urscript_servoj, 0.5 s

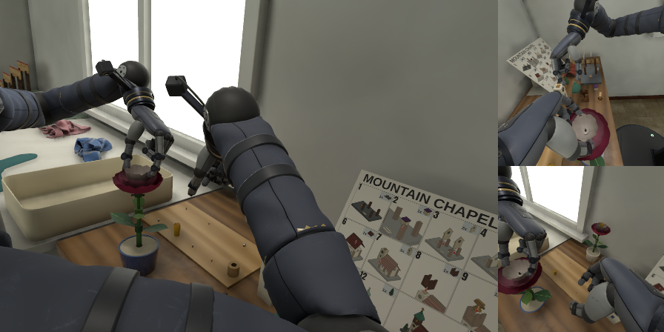R joints 75 32 -62 119 -105 70 -123, 432 39 252, -26 37 -89, 82 58 0, 18, tips 15 23 124, 15 70 126, 6 44 74, -10 40 66, -21 39 59. L joints 51 68 -35 128 114 -74 10, 351 165 246, -38 -28 -88, -59 81 0, 32, tips 15 -15 124, 15 -78 125, 7 -45 63, -10 -43 56, -22 -42 51. Torso joints 622. Camera 200 -467 503, 52 78 -35, 85 -52 11
servoj([1.3116, 0.5577, -1.0869, 2.0707, -1.8251, 1.2276, -2.1500]) # right
rq_move(206) # right
set_thumb([0.015, 0.023, 0.124]) # right
set_index([0.015, 0.070, 0.126]) # right
set_middle([0.006, 0.044, 0.074]) # right
set_ring([-0.010, 0.040, 0.066]) # right
set_little([-0.021, 0.039, 0.059]) # right
servoj([0.8983, 1.1861, -0.6111, 2.2262, 1.9821, -1.2927, 0.1791]) # left
rq_move(171) # left
set_thumb([0.015, -0.015, 0.124]) # left
set_index([0.015, -0.078, 0.125]) # left
set_middle([0.007, -0.045, 0.063]) # left
set_ring([-0.010, -0.043, 0.056]) # left
set_little([-0.022, -0.042, 0.051]) # left
set_torso([0.622])

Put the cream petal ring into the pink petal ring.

rq_move(205) # right
set_little([-0.021, 0.039, 0.058]) # right
servoj([0.9331, 1.1715, -0.6016, 2.2014, 2.0024, -1.3280, 0.1862]) # left
rq_move(152) # left
set_thumb([0.015, -0.009, 0.124]) # left
set_index([0.015, -0.084, 0.125]) # left
set_little([-0.021, -0.041, 0.052]) # left
